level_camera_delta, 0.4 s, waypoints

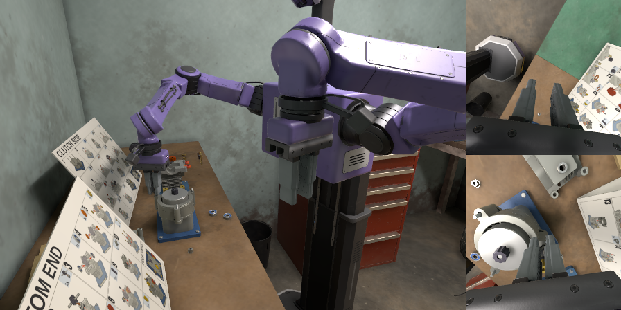R -245 399 795, -1 100 0, -100 -1 9, 11. L 99 216 418, 0 100 0, -82 0 -57, 26. Base. Camera 534, 0 34 94, 100 1 0

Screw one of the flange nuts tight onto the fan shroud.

R500489501500500499489 L498500500500500500500 B500500500
